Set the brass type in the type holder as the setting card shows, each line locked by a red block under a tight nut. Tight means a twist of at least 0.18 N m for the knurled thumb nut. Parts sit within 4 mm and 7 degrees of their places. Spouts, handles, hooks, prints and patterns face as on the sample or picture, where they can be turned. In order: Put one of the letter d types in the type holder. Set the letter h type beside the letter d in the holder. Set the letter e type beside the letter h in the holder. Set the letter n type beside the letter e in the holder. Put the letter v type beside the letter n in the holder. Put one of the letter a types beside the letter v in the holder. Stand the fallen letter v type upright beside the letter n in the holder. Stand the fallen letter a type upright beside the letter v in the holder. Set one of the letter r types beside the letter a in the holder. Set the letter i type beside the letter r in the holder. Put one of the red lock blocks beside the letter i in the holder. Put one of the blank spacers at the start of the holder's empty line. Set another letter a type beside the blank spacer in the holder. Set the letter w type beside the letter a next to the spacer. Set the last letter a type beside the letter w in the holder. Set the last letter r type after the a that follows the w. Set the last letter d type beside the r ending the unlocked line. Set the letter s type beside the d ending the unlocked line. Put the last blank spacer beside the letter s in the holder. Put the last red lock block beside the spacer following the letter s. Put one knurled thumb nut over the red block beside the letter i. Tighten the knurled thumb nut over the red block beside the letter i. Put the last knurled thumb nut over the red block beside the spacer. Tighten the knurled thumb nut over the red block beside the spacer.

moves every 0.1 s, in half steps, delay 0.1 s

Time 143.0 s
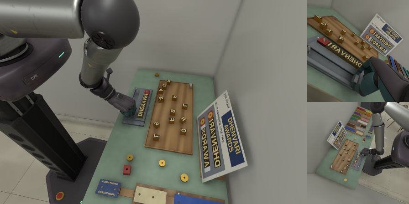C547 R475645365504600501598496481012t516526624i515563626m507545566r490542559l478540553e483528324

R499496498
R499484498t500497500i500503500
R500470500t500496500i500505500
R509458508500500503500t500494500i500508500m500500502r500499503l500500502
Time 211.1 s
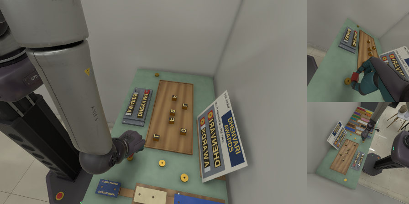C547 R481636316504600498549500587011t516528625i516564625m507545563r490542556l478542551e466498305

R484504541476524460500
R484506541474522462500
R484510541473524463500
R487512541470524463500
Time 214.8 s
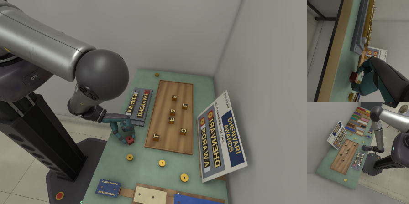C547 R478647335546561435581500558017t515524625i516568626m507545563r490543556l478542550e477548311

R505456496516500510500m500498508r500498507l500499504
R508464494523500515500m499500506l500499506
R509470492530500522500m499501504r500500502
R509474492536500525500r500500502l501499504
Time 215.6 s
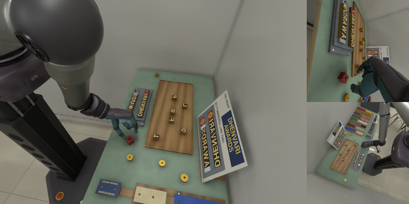C547 R480638334531585458581500558021t515521625i516572626m506543574r490541564l479539559e469516299

R498490494540500530500r500499501
R496494495540500530500
R496500495538500528500
R495508494537500527500
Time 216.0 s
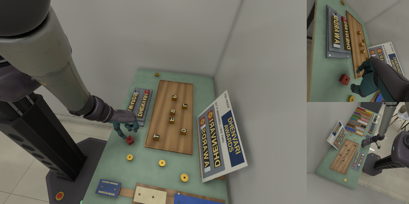C547 R480638335516596478581500558021t515521625i516572626m506543574r490540566l479539559e460506292

R497514493535500524500
R497520493529500520500
R498524494520500515500
R497526497512500508500
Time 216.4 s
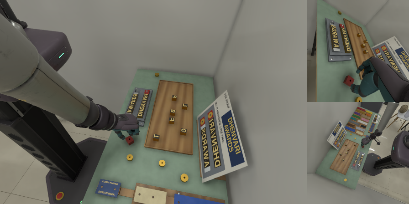C547 R479640334503600496581500558021t515521625i516572626m506543574r490540566l479539559e449509281

R498520501
hold
hold
hold
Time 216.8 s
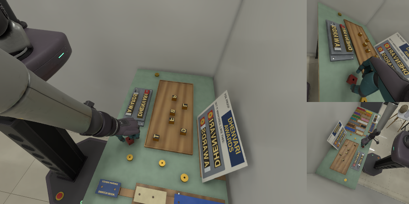C547 R479643334500600500581500558021t515521625i516572626m506543574r490540566l479539559e447512279

R500508500
R500516500500498500500
R500524500
R499526498t500506500i500494500
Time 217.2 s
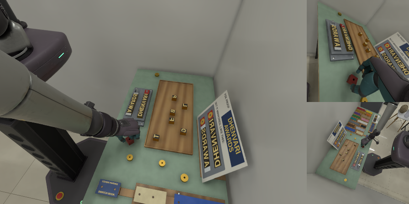C547 R479645334500600500581500559021t515521625i516572626m506543574r490540566l479539559e448514279

R499520498
R497514500t499506500i499494500
R498508501t500506500i500494500
Rt500501500i500494500
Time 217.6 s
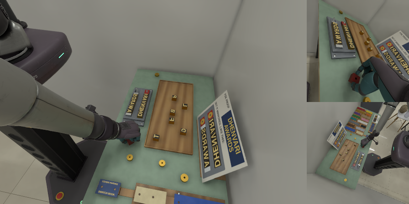C547 R479648334500600500581500559013t515527625i515566626m506543574r490540566l479539559e448517278

Rt500501499i500498499
Rt500506498i500494498m500500499
Rt501510498i501493498m500500497r500500497l500500498
R498496501l501500497
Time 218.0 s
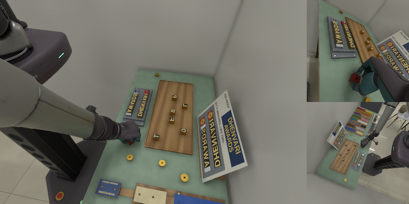C547 R479649334500600500581500559011t515528624i515564625m506544573r490540565l479539559e448518278

R498486501i501493498m500500497r500500497
R498472501m500500497r500500497l501501497
R500452503500496500500t500507498m500500497r500500497
R499440508502492499500m500500497l500500498e471450495
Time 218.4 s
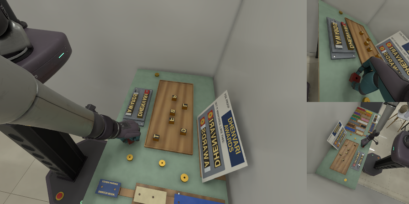C547 R479645334500600500581500559011t515528625i515564625m506544569r490540561l479539555e448514279

R500440526503474500500m500500497r500501497l500500498e463460489
R499448547501456502500e462482482
R501456568500432500500t501508498m500500497l500501499e459516472
R502462586500418500500e453558458
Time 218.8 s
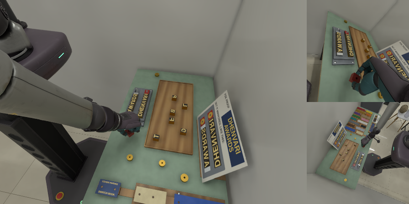C547 R479636341500600501567500575011t515528624i515564625m506544566r491541558l479540553e442510277

R503466593499408498500m500501498r499501499l500501499
R504470597499406498500
R505474601502404499500
R505480604500404500500
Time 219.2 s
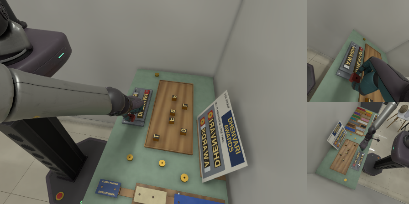C547 R480632356501600500520500598011t515528624i515564625m506545564r490542558l479541552e440524272

R503486606501404502500
R502490607500404500500
R502494607501404502500e612560587
R502496607500402500500e614552603
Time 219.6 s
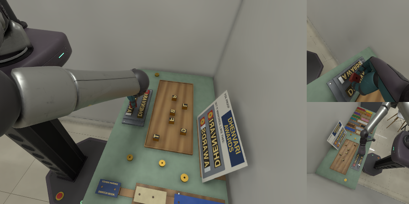C547 R481630373500600500466500594011t515528624i515564625m506545564r490542558l479541552e455535282

R503498608500402500500e613546620
R503500608500404500500e609538638
R502504607500406500500e599536651
R501510602500408500500
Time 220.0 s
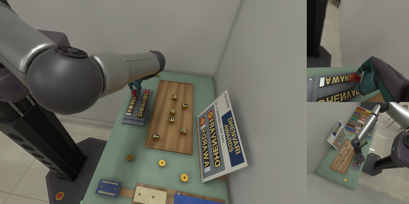C547 R482630391500600500422500563011t515528624i515564625m506545564r490542558l479541552e473542303

R501514590500416500500
R501518574500428500500
R499522550500450500500
R500524528500470500500
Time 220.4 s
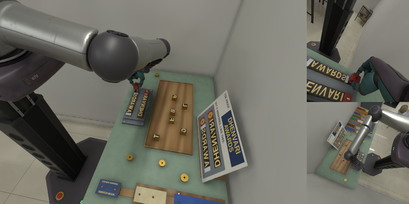C547 R482633404500600500403499524011t515529624i515564625m506545564r490542558l479541552e483546325

R499520511502486499500
hold
R497502500
hold
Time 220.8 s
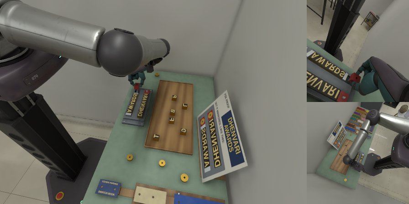C547 R482636406500600501402500518011t515528624i515564625m506545564r490542558l479541552e484547329

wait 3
R497498497
hold
hold
R497498497
R496502495
R495504494
R495508494
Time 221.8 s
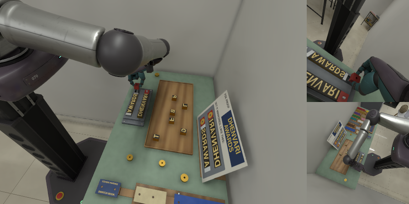C547 R482636405500600501402500518011t515528624i515564625m506545564r490542558l479541552e484547329

R496508495
R496510498
R497510500
R497508500
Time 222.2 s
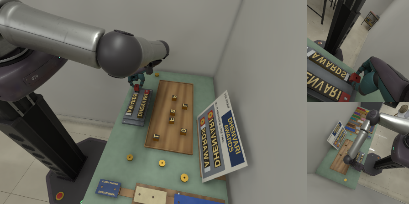C547 R482638405500600501402500518011t515528624i515564625m506545564r490542558l479541552e483548329

hold
hold
hold
R499504498
R499512498
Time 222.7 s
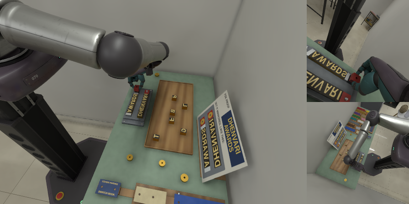C547 R482639405500600501402500518011t515528624i515564625m506545564r490542558l479541552e483549329

R499520498499500498500
R497524500e498520507
R497524500
R497520500
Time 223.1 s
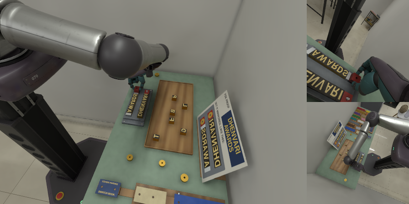C547 R482642405500600500402500518011t515528624i515564625m506545564r490542558l479541552e483551330

R499514498
hold
R497504497
hold
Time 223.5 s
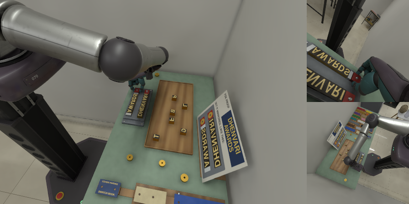C547 R482645405500600500402500518011t515529624i515564625m506545564r490542558l479541552e483553330

hold
R499498498t500504499i501496499
Rt500501500i500501500
Rt500498500i500502500
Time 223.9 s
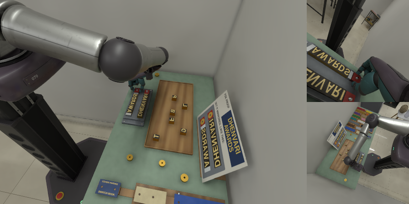C547 R482645405500600500402500518011t515528624i515564625m506545564r490542558l479541552e483553330

R497496500t500496500i500504500
R497490500t500495500i500504500
R497480500i500504500
R499468498t500498500m500499505r500498503l500498502
